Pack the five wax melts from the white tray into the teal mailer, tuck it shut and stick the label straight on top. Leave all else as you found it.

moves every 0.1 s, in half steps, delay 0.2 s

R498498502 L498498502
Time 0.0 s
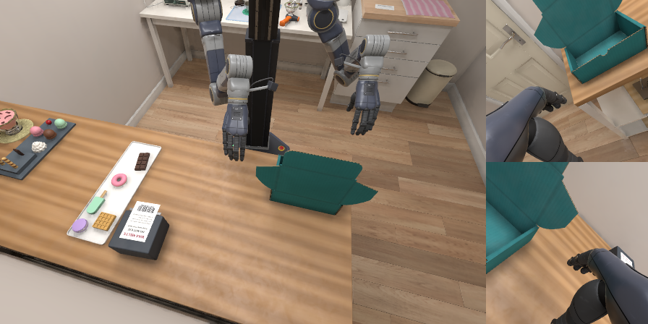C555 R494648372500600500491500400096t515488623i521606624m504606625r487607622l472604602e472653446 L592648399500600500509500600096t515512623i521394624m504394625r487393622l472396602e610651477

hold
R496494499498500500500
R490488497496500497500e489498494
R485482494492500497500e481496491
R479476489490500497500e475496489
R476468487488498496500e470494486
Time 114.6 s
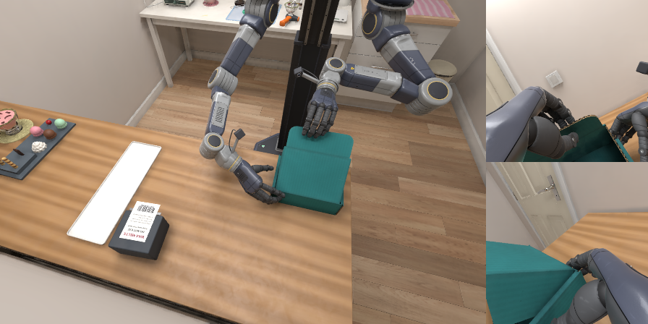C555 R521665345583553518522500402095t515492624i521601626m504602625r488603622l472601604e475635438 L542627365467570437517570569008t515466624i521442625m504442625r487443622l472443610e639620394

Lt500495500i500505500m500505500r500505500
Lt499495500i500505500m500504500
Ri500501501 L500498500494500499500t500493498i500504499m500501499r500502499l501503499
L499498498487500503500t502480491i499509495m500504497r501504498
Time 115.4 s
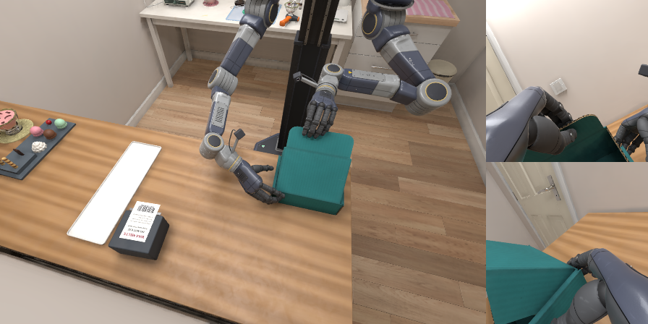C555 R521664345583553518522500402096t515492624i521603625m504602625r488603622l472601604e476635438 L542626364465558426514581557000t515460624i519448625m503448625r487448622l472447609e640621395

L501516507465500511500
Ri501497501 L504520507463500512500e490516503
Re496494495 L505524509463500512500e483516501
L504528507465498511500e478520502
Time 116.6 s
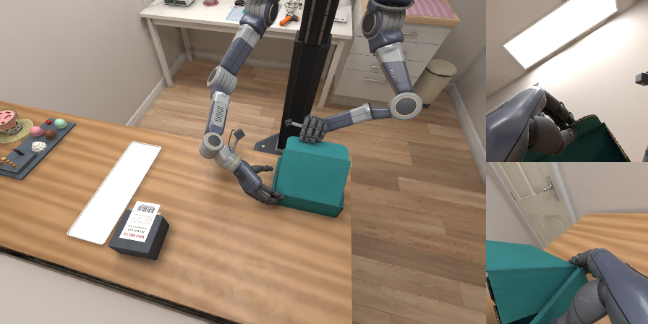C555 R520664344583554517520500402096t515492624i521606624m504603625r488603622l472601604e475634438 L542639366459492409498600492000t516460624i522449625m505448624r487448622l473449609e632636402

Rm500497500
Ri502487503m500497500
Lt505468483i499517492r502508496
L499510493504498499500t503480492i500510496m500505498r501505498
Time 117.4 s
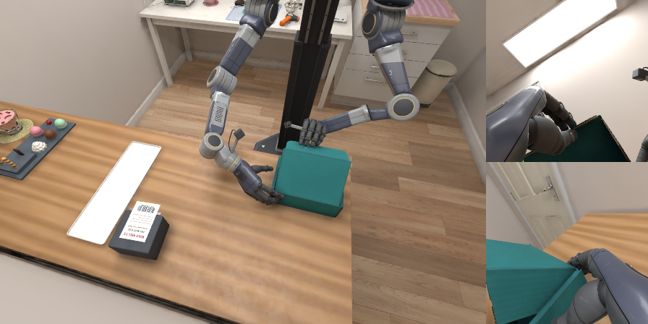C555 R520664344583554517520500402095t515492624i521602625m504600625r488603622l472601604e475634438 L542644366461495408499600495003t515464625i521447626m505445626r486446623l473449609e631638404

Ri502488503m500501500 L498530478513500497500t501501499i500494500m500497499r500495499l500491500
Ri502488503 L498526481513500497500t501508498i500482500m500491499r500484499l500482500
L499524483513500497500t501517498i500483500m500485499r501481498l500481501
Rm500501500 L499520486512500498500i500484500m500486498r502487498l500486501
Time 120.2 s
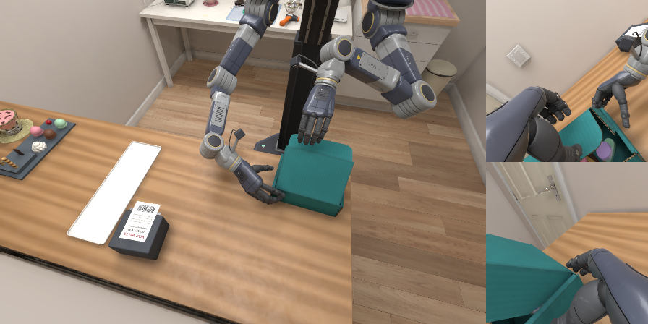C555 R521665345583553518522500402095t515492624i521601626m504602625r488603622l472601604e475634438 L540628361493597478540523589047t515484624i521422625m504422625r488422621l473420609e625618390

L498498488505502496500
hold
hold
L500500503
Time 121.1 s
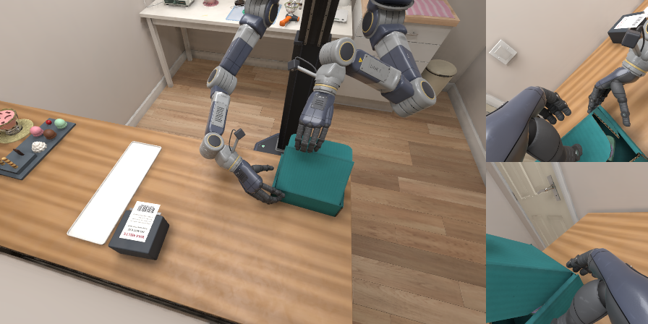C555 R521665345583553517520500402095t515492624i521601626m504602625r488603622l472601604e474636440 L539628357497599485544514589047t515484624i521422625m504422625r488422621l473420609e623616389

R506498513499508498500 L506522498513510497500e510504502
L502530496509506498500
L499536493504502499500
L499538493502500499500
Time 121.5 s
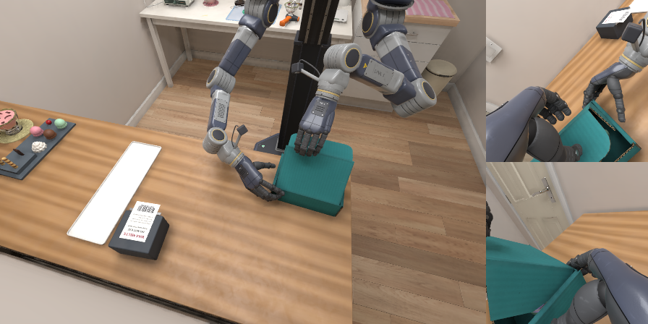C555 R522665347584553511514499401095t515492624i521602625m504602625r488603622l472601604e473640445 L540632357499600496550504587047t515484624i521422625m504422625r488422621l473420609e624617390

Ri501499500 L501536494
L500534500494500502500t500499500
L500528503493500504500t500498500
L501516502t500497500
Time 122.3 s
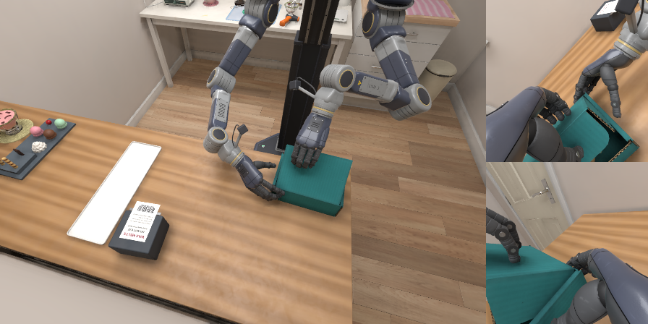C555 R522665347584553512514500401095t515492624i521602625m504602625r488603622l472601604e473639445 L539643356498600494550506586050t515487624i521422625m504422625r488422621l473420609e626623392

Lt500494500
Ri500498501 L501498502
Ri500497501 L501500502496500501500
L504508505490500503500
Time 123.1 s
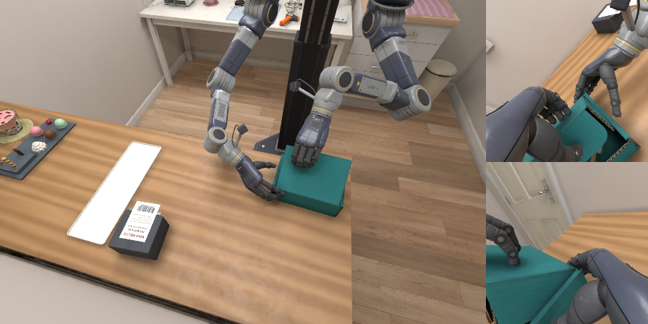C555 R522664347584553511514499401096t515492624i521603625m504602625r488603622l472601604e473640445 L540646357495599484551516585047t516484624i521422625m504422625r488422621l473420609e631628396

L510532525468500511500
Ri501495501 L509526524475500510500t499498500i501502500
L506518521487500506500
Ri500496501 L503508510504500499500t499499500i501504501
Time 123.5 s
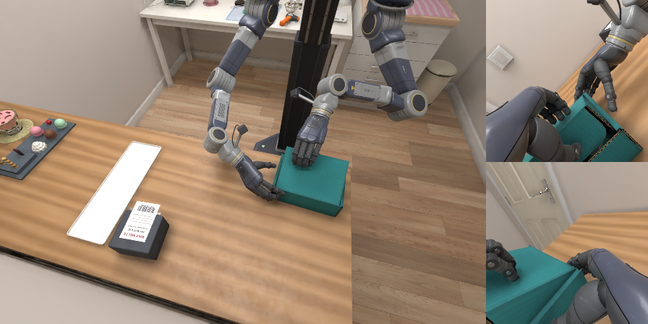C555 R522665347584553511514500401095t515492624i521603625m504602625r488603622l472601604e473640445 L541653361488591461548540578046t515482624i521420625m504422625r488422621l473420609e637639407

L501502502519500492500i500504501
L500502500528500490500t499499500
Ri501499501 L501504502534500488500i500504500e481466464
L501506502535500486500t500501500
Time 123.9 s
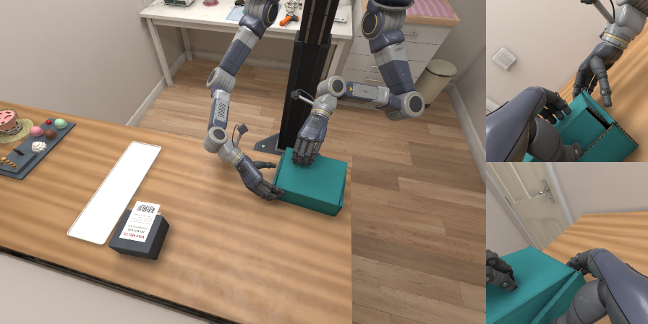C555 R522664347584553511514500401094t515492624i521600626m504602625r488603622l472601604e473640445 L542654363489594467549534580046t515482624i521421626m504422625r488422621l473420609e635638405

L501508502535500486500t501502500i500504499
Ri500499500 L501512502535500486500
Ri499500500 L500514500532500489500i499504499
Ri499501500 L500512500526500491500t500501500
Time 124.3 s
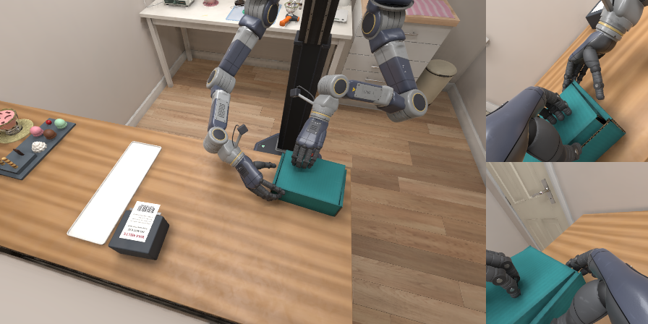C555 R522665347584553512514499401094t515492624i522600626m504602625r488603622l472601604e473640445 L542656363498600493551507586046t515483624i521423626m504422625r488422621l473420609e630632398

Ri499503499 L500508500519500495500
L501504502510500497500i500499500
Li500497501
Lm500500501
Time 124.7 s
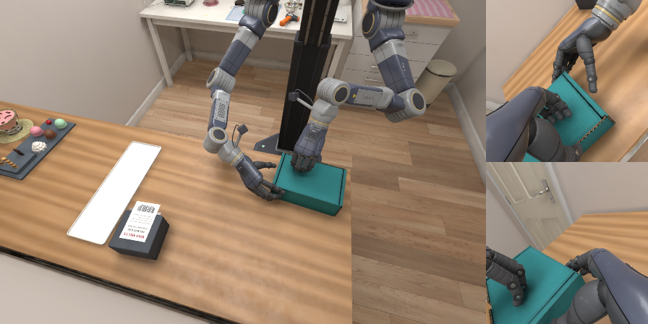C555 R522665347584553512514499401094t515492624i521599626m504602625r488603622l472601604e473640445 L542658364504599511551489585045t515484624i521425625m504422625r488422621l473420609e627629396

hold
R498498501 L501500502t500495500i500505500m500504501r500505500l500504500e502492496
R487496500i501503499 L503482500i500506500m500505500
R476492499500502500500 L510464500498502501500t500495500i500506500m500505500r500505500l500504500
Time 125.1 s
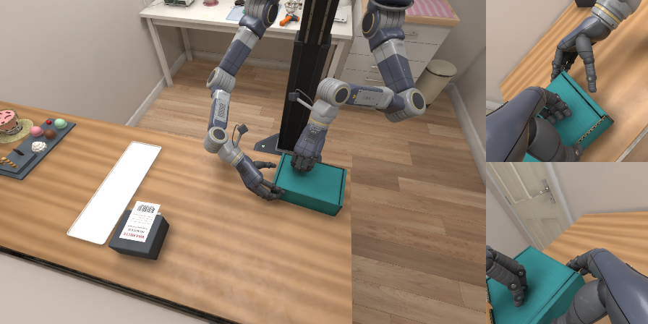C555 R522664347584553512514499401094t515492624i520599626m504602625r488603622l472601604e473640445 L542658364504599512551488585045t515483624i521424626m504422625r488423622l473420609e627629396

R472476500 L532454495493508504500t500496500m500506500r500505500l500504500
R476456502i500503499 L557456487489512506500t500499500i500502500m500501500l500505500
R485442504 L573464482488516507500t501490498i500506498m500503499r500502500
R493438504e479476496 L580472481486518509500t500498500i501500500m500502500l500502500e578508535
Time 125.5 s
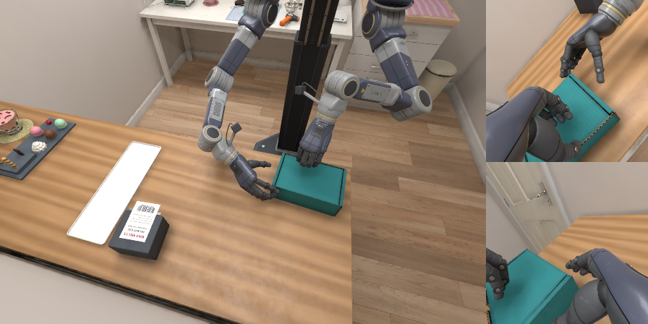C555 R516659347584553511513499401094t515492624i521599626m504602625r488603622l472601604e471637445 L549650362502600507555493583033t515478625i521430626m504429626r488430622l472426609e634627396

R495440504 L580474481486518509500t500492498i500503499m500503499
R497448505 L573478482488516507500t499503501i500497501m500501501
R495460504 L557482487489512506500
R497472503 L539488491493508504500
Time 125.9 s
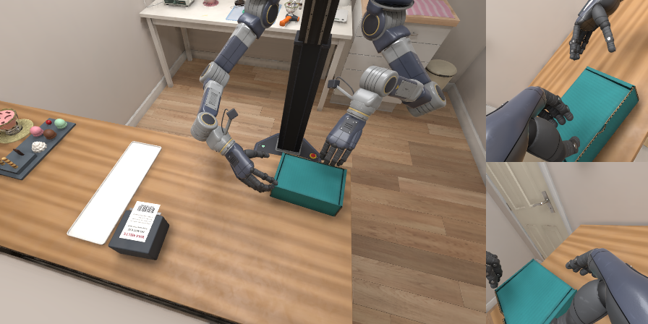C555 R515647347584553511513500401094t515492624i521599626m504602625r488603622l472601604e466633445 L566644357496600497566505575025t515472623i521433625m504431625r488430622l472428609e649630405

R500484503 L520492496497504503500
R500494503
hold
hold
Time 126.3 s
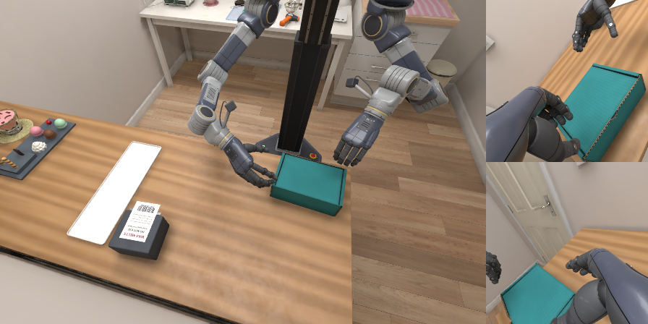C555 R514643347584553511513500401094t515492624i521599626m504602625r488603622l472601604e466632444 L571642356494600493569509572030t515476625i521431626m504431626r488430622l472428609e653631409

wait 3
Rt500499500i501504499m500501500r499492501l500498501
Rt500497499i502506498m501503500r500461492l501480505
Rt500496499i503506498m502504500r501443469l506447494
Rm502504500r503450447l507440467
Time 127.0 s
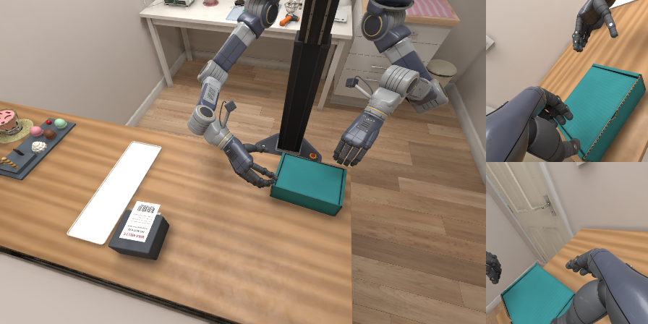C555 R514643347584553511513500401095t515491624i521600626m504602625r487597623l472600605e466632444 L571642356494600494569509572030t515476625i521431626m504431626r488430622l472428609e653631409

Ri501504499l505462452
Rr501495478l501489464
Rr500500495l500501487
Rr500501495l501501495
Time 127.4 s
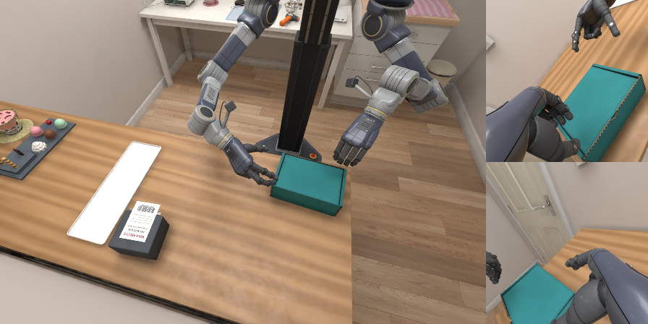C555 R514643347584553511513500401096t515488623i524603625m506606625r490539572l479537569e466632444 L571642356494600494569509572030t515476625i521431626m504431626r488430622l472428609e653631409

Rr500500498l501500498 B504501497
Rr500500498 B515504490
Rr500500499l500500499 B527507483
B535509478
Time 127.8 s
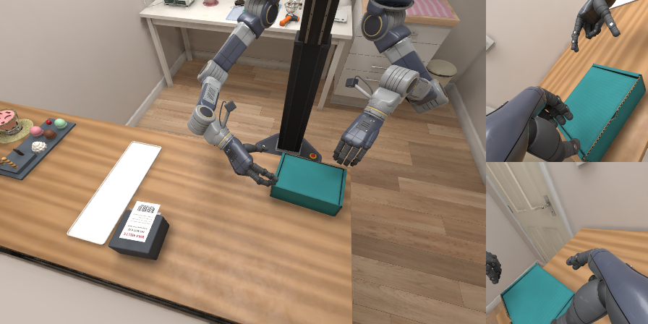C555 R513643347584553510512499401096t515488623i524605624m506606625r490540567l479539561e465632443 L570642355494600493569509572030t515476625i521431626m504431626r488430622l472428609e652631405

B536509478
B529507482
B515504490
hold
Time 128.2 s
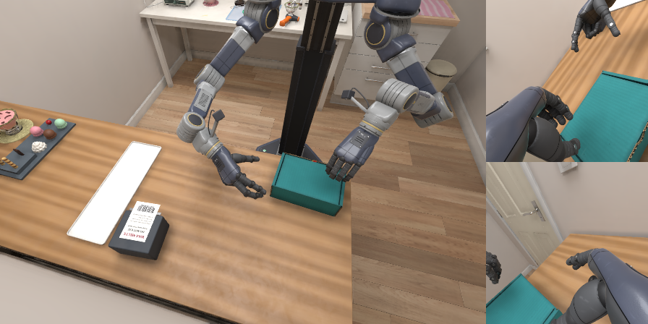C555 R503644334585553505506500400096t515488623i524605624m506606625r490540566l479539560e462632434 L560643338494600495573508567030t515476625i521431626m504431626r488430622l472428609e646631385

hold
hold
L499504493
hold
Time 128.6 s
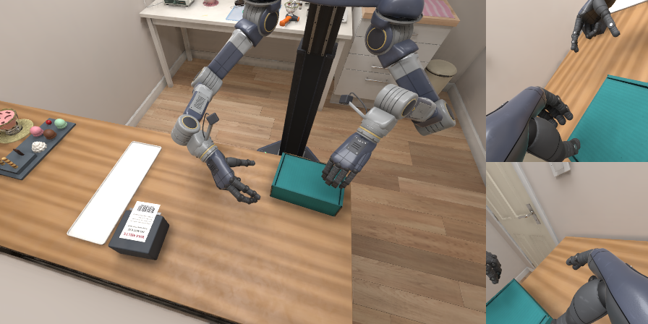C555 R502642335585553504505499400096t515488623i524605624m506606625r490540566l479539560e461632435 L559641339493600494574509566030t515476625i521431626m504431626r488430622l472428609e646631384

hold
hold
hold
hold
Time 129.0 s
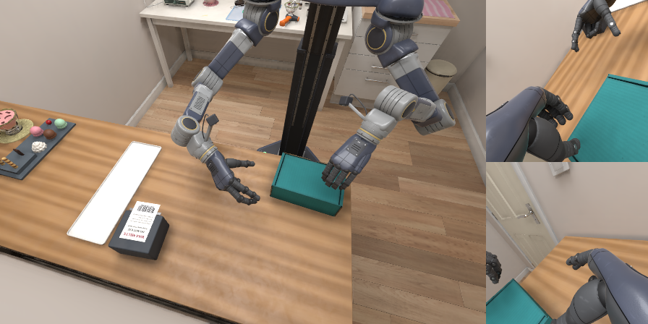C555 R502643333585553504505500400096t515488623i524605624m506606625r490540566l479539560e461632434 L559643337494600494574508566030t515476625i521431626m504431626r488430622l472428609e645631384

R497498503499500501500t500501500i500498501m500499500 L503500500500502500500
R483498503496504507500t500509501i500489501m500491500 L514500495500508500500
R466496505491508514500t500512501i500489501m500488500 L527498491501514499500
R447494509487512521500t500514501i500489500m500488500 L543498487500522497500
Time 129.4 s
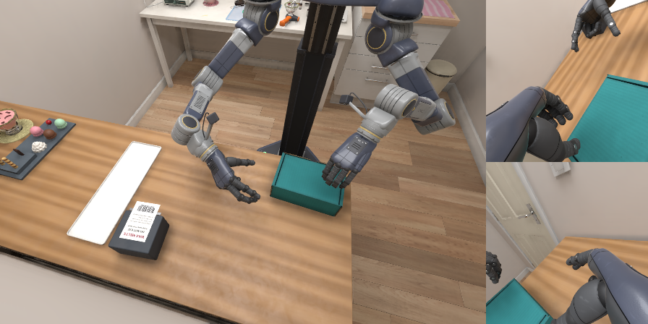C555 R501643334584554503505499400096t515488623i524604625m506606625r490540566l479539560e461632435 L560642337494600494575509565030t515476625i521431626m504431626r488430622l472428609e646631385

R436492512484514524500i500490500m500488500 L551498484500528497500
R430492511484516527500i500489500m500488500 L554498481501530496500
R432494510483516528500i500489500m500488500e481498535 L553498480501530496500
R431494509483516528500t500503499i500490500m500488500e482500534 L543498484501524499500
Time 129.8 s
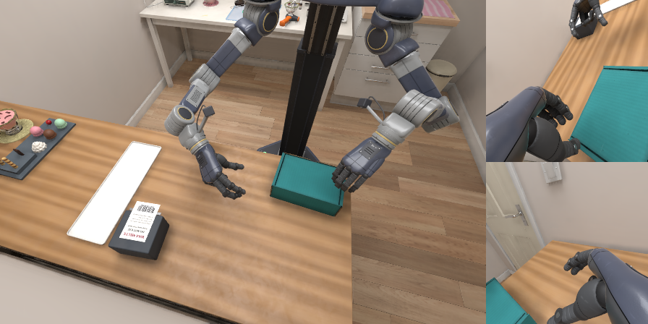C555 R489643334574566489496488401070t515504626i524588626m506590625r490540566l479539560e457633442 L569642334495600496586507551030t515476625i521431626m504431626r488430622l472428609e651630387

R429494510483516528500t500509500i500489500m500488500e487504532 L531500492501518499500
R430494511483516528500t500511500i500495500m500495500e492506532 L517500497
R433494511481516527500t500509500i500495500m500495500e495508530
R433494511481516527500t500510500e497510528
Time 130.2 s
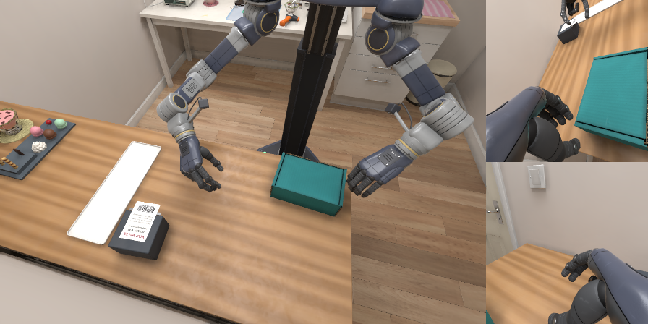C555 R472642335556577471488473404051t515510625i524575626m506575625r490540566l479539560e454634450 L578642331496600498593505536030t515476625i521431626m504431626r488430622l472428609e653628387

R432496510483516528500t500502499i500495499m500496499r500500499e500510525
R433496509483516528500t501514497i499491498m500491497r500500498l500500498e502510523
R433498509483516528500t500501500i500499500m500499500r500501500l501500500e504512521 L501498501
R433498509483516528500t500512498i500496499m500496499r500501499l500500499
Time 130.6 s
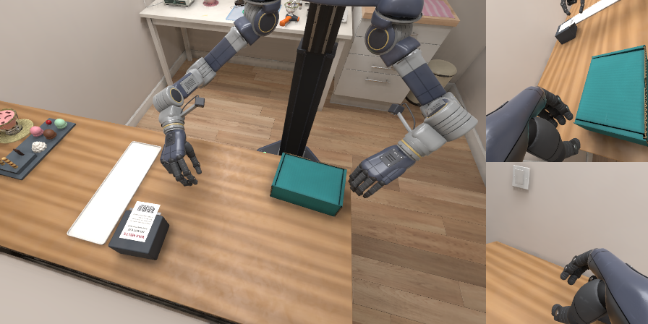C555 R456641336535582454484457411037t515519624i523570625m506571625r490540566l479539560e453636456 L578642331496600498593505536030t515476625i521431626m504431626r488430622l472428609e653628387

R433496509483516528500t499498501i501505501m500505502r500500501l500500501
R433496509483516528500
R432500510483516528500
R435512504483516525500m500501500
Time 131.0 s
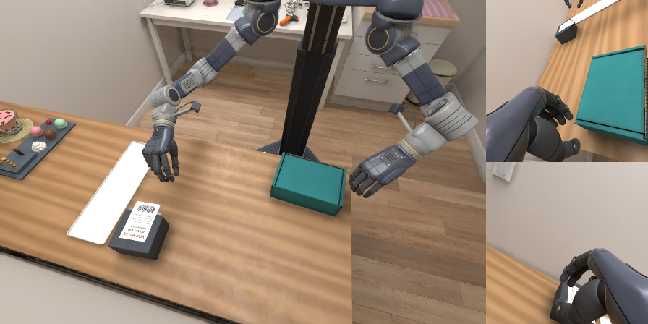C555 R440641337511579440485442420028t515526624i524569625m506569625r490540566l479539559e455639460 L578642331496600498593505536030t515476625i521431626m504431626r488430622l472428609e653628387

R441526499484514524500
R462542495490510515500
R483546491496504507500e513512490
R497528494
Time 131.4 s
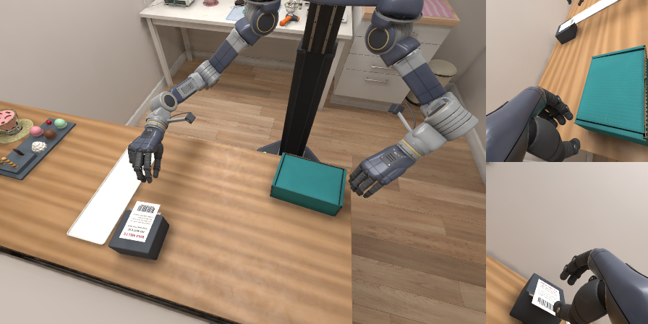C555 R425644337490572431488430429034t515523624i524571626m506571625r490540566l479539560e459644461 L578642331496600498593505536030t515476625i521431626m504431626r488430622l472428609e653628387

R500506500
hold
hold
R500516486
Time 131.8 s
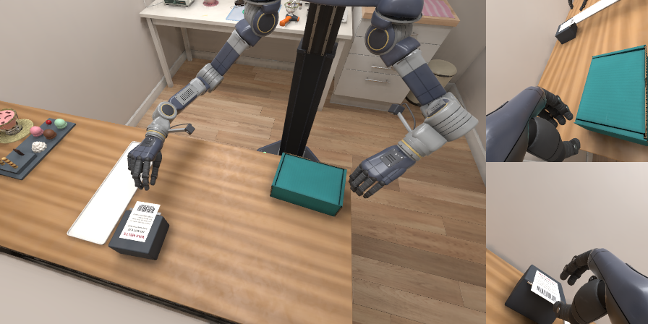C555 R424650335489571430489429430034t515523624i524571626m506571625r490540566l479539560e460645460 L578642331496600498593505536030t515476625i521431626m504431626r488430622l472428609e653628387

R498532472
R496540465499502501500
R495538463
R496528465
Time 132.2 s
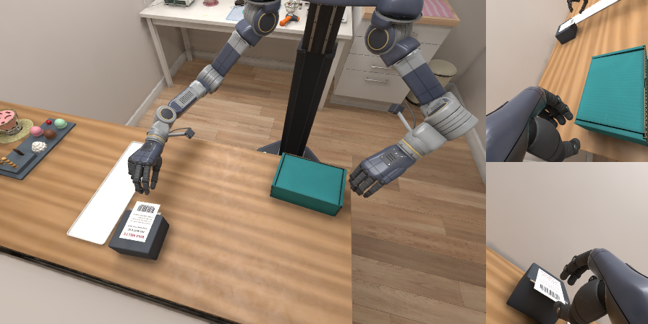C555 R423654331489571430489429430034t515523624i524571626m506571625r490540566l479539560e462645454 L578642331496600498593505536030t515476625i521431626m504431626r488430622l472428609e653628387

R496512470
R497504486
hold
hold
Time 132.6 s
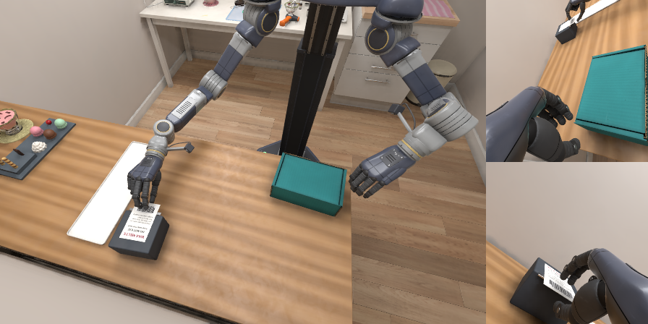C555 R422660323488570430489429430034t515523624i524571626m506571625r490540566l479539560e465644446 L578642331496600498593505536030t515476625i521431626m504431626r488430622l472428609e653628387

hold
R501498501t500504500i500495500m500496500
Rt500505500i500494500m500495500
Rt500505500i500494500m500495500
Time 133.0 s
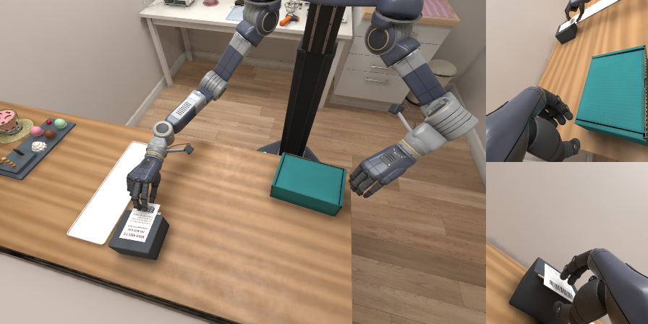C555 R422660323488570430488429431033t515523624i524571626m506570625r490540566l479539560e465644446 L578642331496600498593505536030t515476625i521431626m504431626r488430622l472428609e653628387

Rt500504500i500494500m500495500
Rt500504500i500494500m500495500
Rt500504500i500494500m500495500
Rt500504500i500494500m500495500
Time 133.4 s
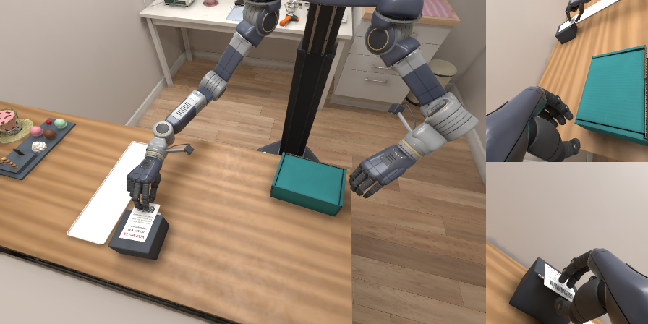C555 R422660323488570430488429431019t515529624i524562626m506564625r490540566l479539560e465644446 L578642331496600498593505536030t515476625i521431626m504431626r488430622l472428609e653628387

Rt500504500i500494500m500495500
Rt500504500i500494500m500495500
Rt500504500i500493500m500495500
Rt500505500i499497500m500495500
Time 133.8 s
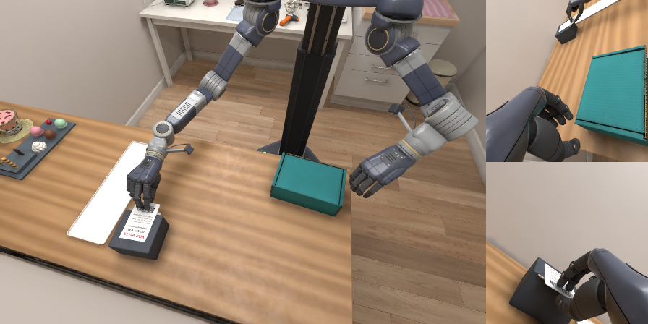C555 R422660323488570430488429431008t515534624i524556626m506558625r490540566l479539560e465644446 L578642331496600498593505536030t515476625i521431626m504431626r488430622l472428609e653628387

Rt500499500i499499499m500495500
Rt500505499i499495498m500499499
Rt501511496i499494498m500497497r500501498l500500498
Rt502518494i499494497m500495496r500500497l501500497
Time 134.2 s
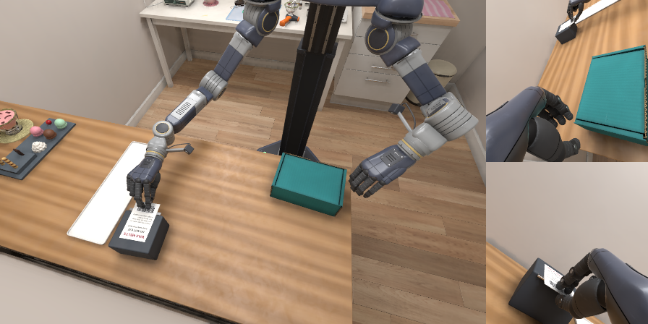C555 R422660323488570430488429431005t515533625i523551626m506554626r490540566l479539560e465644446 L578642331496600498593505536030t515476625i521431626m504431626r488430622l472428609e653628387

Rt502518494
R501498501i498494497r500500497l501501497
R501488499t501514495i498493497r500500497
R501474499l500500498
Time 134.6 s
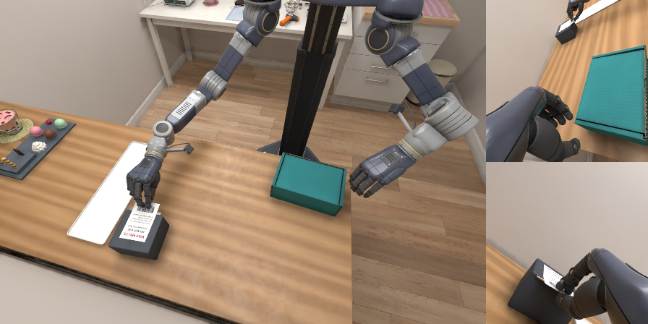C555 R422659323488570430488429431000t515537624i524551626m506553624r490540563l479539556e465644446 L578642331496600498593505536030t515476625i521431626m504431626r488430622l472428609e653628387

R500464497r500500497l500500498
R499454496e473472501
R500446494500500500500r500501497l500501498
R499440496
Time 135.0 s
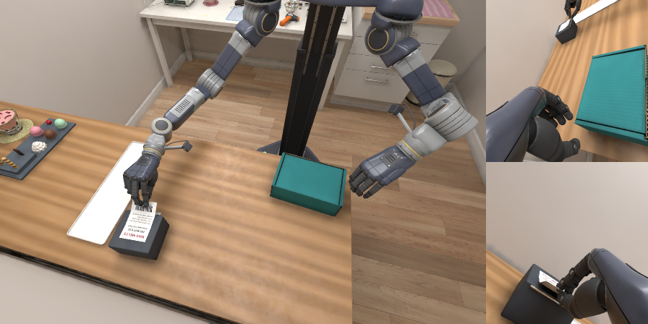C555 R422653322488570430488429431000t515539623i523548625m506551623r490540559l479540554e461640447 L578642330496600498593504536030t515476625i521431626m504431626r488430622l472428609e653628387

R501430499i499498499m499496499r500501498l500501498
R506422503
R528432509
R555450517497502500500m500495498r499501499l500501499
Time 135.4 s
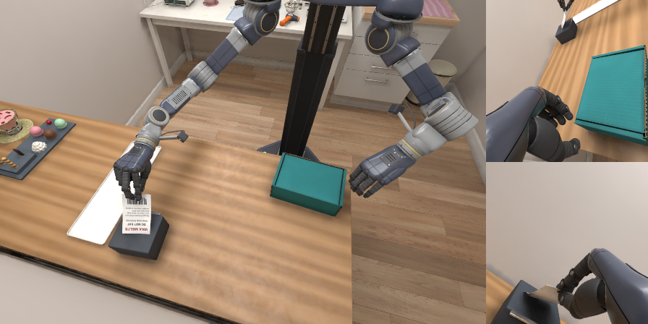C555 R422638321488570430488429430000t514539623i523548625m506552624r490541557l478541552e454632448 L578642331496600498593505536030t515476625i521431626m504431626r488430622l472428609e653628387

R577470520
R589488520494504500500
R593496519494504500500
R597498520496504501500
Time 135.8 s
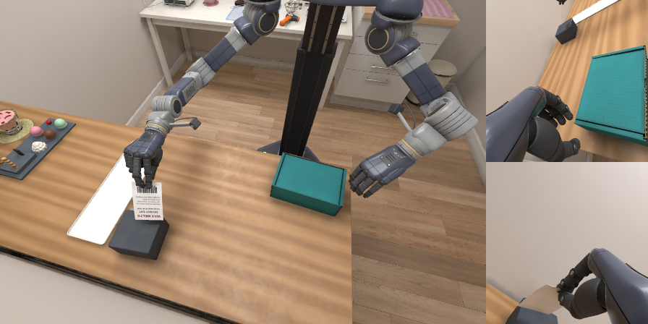C555 R437631325486569429487427433000t514539623i523548625m506552624r490542556l478542551e457639453 L578642331496600498593505536030t515476625i521431626m504431626r488430622l472428609e653628387

R603496523496506501500
R604498525496506501500
R601498525494504503500
R600498523494504503500
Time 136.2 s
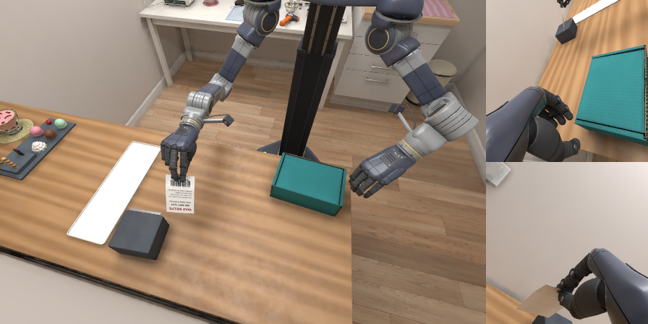C555 R460630330483566427485425436000t514539623i523548625m506552624r490542556l478542551e475654453 L578642331496600498593504536030t515476625i521431626m504431626r488430622l472428609e653628387

R601498525496504501500
R603498523496504501500
R603498523494504500500i500499499m499495496r500501499
R603496523494506500500
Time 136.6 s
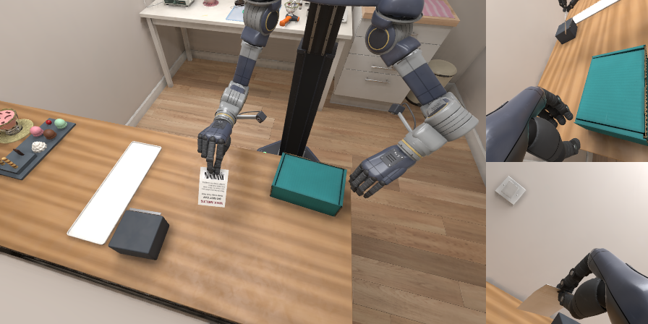C555 R482630335480563425484422439000t514539623i523548625m506552624r490542556l478542551e491661455 L578642331496600498593504536030t515476625i521431626m504431626r488430622l472428609e653628387

R600496523494506503500e534508506
R601496525494504503500
R601496525496504501500
R603498523496504501500
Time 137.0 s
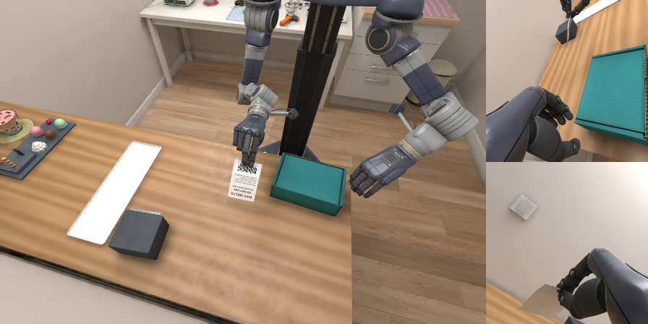C555 R505629340477559423482420443000t514539623i523548625m506552623r490543556l478542551e500664457 L578642331496600498593505536030t515476625i521431626m504431626r488430622l472428609e653628387

R601498522493504501500 L487502501500504500500
R601498522493504501500 L467506501500512497500
R600496523496504501500 L442510500500520497500
R600498523496504501500 L421514499500526497500e453482457
